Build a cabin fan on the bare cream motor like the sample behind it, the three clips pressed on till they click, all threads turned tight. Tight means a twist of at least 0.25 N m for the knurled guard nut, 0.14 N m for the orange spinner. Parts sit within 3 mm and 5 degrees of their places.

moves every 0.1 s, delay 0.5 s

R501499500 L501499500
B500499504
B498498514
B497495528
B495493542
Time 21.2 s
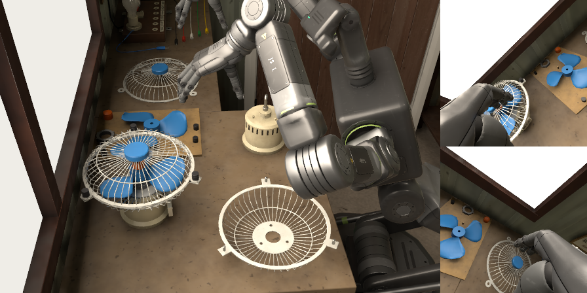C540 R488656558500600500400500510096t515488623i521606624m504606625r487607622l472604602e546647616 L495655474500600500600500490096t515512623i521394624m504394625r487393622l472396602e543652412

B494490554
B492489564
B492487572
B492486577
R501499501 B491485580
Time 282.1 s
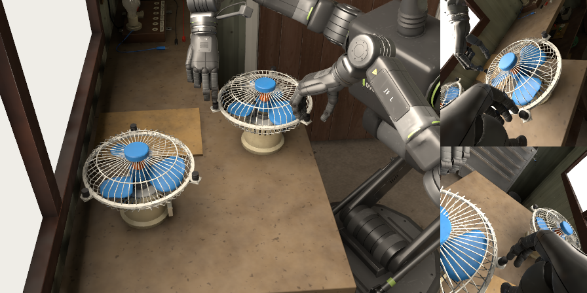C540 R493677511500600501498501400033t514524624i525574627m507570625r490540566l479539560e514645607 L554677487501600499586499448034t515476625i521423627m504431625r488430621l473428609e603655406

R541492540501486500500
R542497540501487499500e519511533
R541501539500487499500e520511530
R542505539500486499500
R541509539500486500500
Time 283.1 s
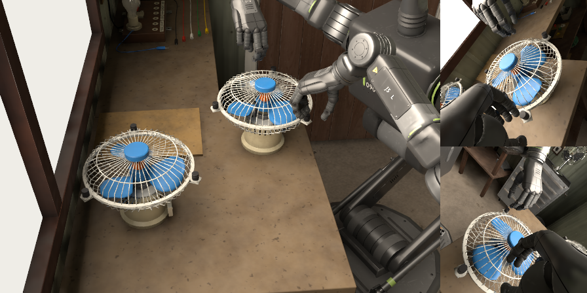C540 R523666540499600500534500406031t514524624i524569625m507570625r490540566l479539560e527650630 L554677487501600499586499448030t515476625i521431625m504431625r488430621l473428609e604654406

hold
R501500499
hold
hold
R501504499 L501502500
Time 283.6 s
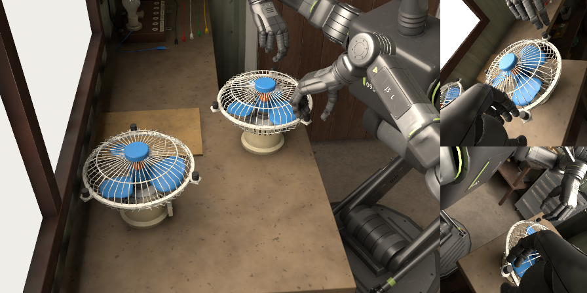C540 R535675552499600500548501412031t514524624i524569625m507570625r490540566l479539560e536658639 L554677487501600499586499448030t515476625i521431625m504431625r488430621l473428609e604654406

R501508499 L501505500
R501509500 L501507500
R501507500 L501506499
R501506500 L501505499
R501507500500499500500m499500501 L501506499
R500509500 L501508499500500500500
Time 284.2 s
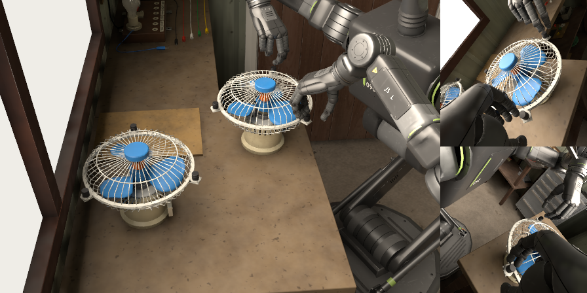C540 R535678552500600501548501412031t514524624i524569625m507570625r490540566l479539560e536659640 L554678487501600499586499448030t515476625i521431625m504431625r488430621l473428609e604654406

R500510501m500501503 L501510499
R499512501m500502504 L501512499
R499513501m500503505 L501514499i500499501
R499515502m500504506 L501516499
R498517503m501506507 L501517499i500498502
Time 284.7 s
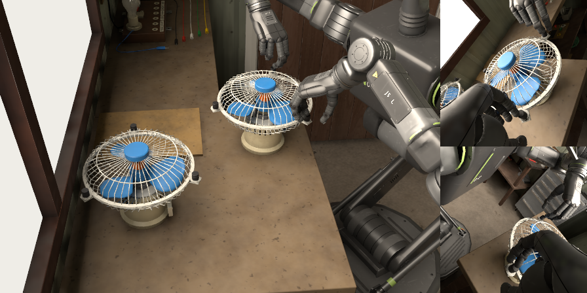C540 R535680551500600499548499412030t514524624i524569625m506568623r490540566l479539560e537660641 L554679487499600500586501448030t515476625i521431625m504431625r488430621l473428609e604656405

Rm501508507
Rm501509508
Rm501511509 Li500497503
Rm501512510
Li500496503
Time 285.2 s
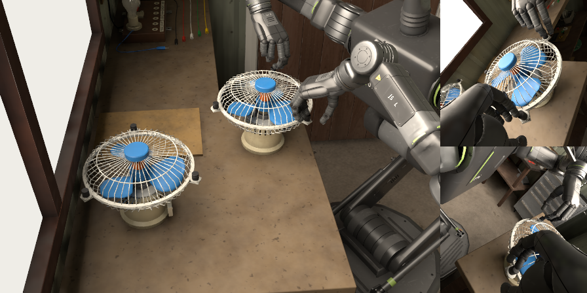C540 R536681551499600497548498413028t514524624i524569625m506565621r490540566l479539560e538660641 L554680487497600502586504449029t515476625i521432624m504431625r488430621l473428609e605657405

R497514504 L500516498496501495500i500495502
R497510504505500499500m501513509 L500513498
R497507504 L500509499i500494502
R498503503m501513508 L500505499
R499501502 L501502499i500494501
R500499501m501511505 L500500499497500497500
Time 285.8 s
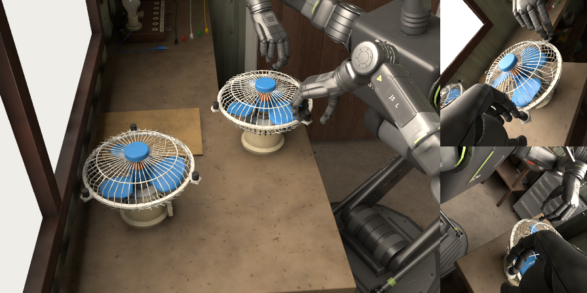C540 R536681550499600496548497412028t514524624i524569625m506565622r490540566l479539560e538661641 L554680487496600503586505449029t515476625i521433625m504431625r488430621l473428609e605658404

R501498500 L500497499
R501496499m501510502 L500494499i500495500
R502492499 L501490500i500499500
R502488499m500502499 L502487500i500503499
R502481504501505500500m499493496 L506482497i500504499
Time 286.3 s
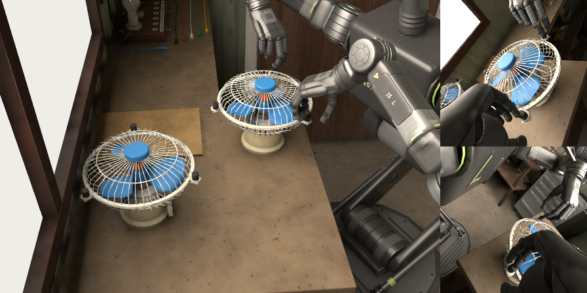C540 R535679552500600499548499412030t514524624i524569625m506569627r490540566l479539560e537660641 L554679487499600501585501448030t515476625i521431626m504431625r488430621l473428609e604657405

R503473511501515500500m499491496 L512476493
R505468523500524500500 L522471487
R507468535500530500500 L532469481
R508475539500529500500 L535474480
R507484533500524500500 L529483482
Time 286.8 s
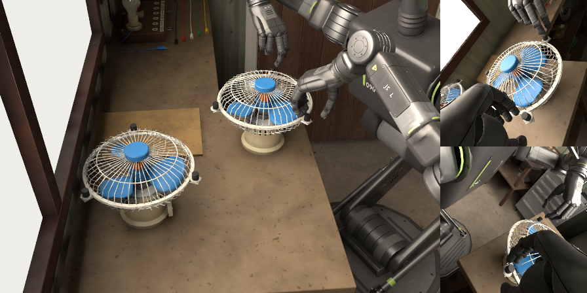C540 R535675552500600500548500412035t514524624i524569625m507578629r490540566l479539560e536659639 L554675487501600499585499448031t515476625i521428626m504431625r488430621l473428609e603654406

R504493521500515500500 L519492488
R501498509501507500500 L508497493
hold
hold
hold
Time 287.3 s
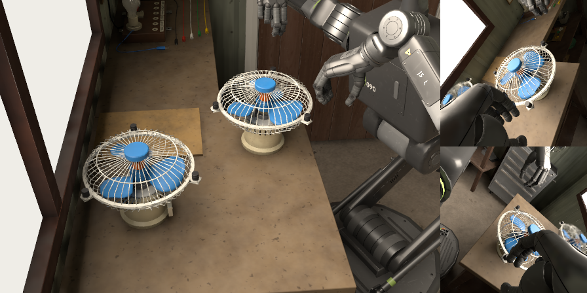C540 R537661566500600500507500400031t514524624i524569625m506570626r490540566l479539560e544662646 L566662480500600499585499448030t515476625i521430625m504431625r488430621l473428609e613649403

R501499499 L501500500
hold
hold
hold
hold
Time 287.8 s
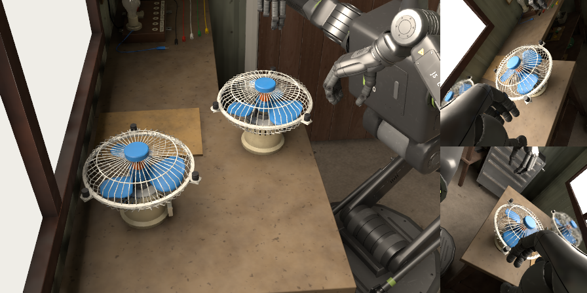C540 R538660570500600501498501400031t514524624i524569625m506570626r490540566l479539560e548665648 L569660477501600499585499448030t515476625i521430625m504431625r488430621l473428609e618649401

hold
hold
hold
hold
hold
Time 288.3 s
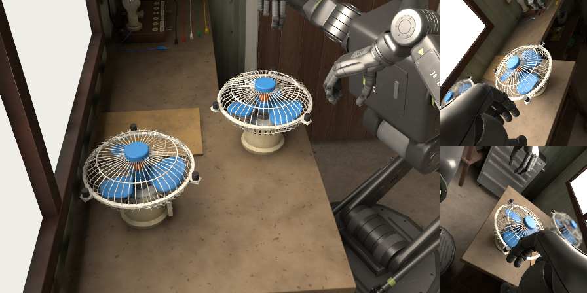C540 R538660570500600501498501400031t514524624i524569625m506570626r490540566l479539560e548665648 L570660477501600499585499448030t515476625i521430625m504431625r488430621l473428609e617649401

hold
hold
hold
hold
hold
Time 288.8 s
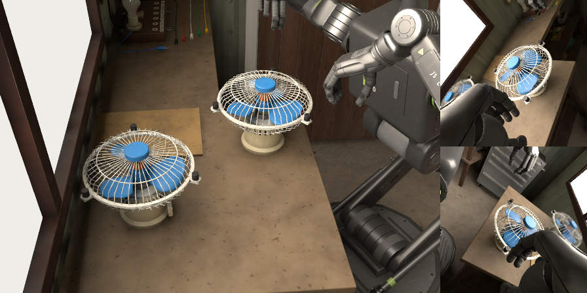C540 R538660570500600501498501400031t514524624i524569625m506570626r490540566l479539560e548665648 L570660477501600499585499448030t515476625i521430625m504431625r488430621l473428609e617649401

done
